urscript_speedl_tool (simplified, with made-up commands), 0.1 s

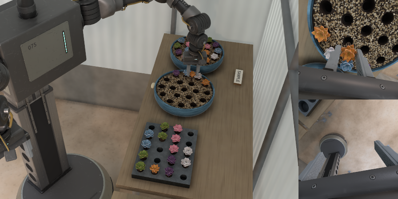R -353 804 588, 0 100 0, -64 0 -77, 110. L 235 1160 1422, -1 100 0, -100 -1 -6, 32. Base. Camera 1289, 1 69 73, 100 -2 0

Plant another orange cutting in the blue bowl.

right: speedl(in_tool([0.000, 0.000, 0.000, 0.00, 0.00, 0.00]), a=5)
right: rq_move(0)
left: speedl(in_tool([-0.008, 0.009, 0.098, 0.07, -0.01, 0.01]), a=5)
left: rq_move(183)
set_base([0.000, 0.000, 0.00])
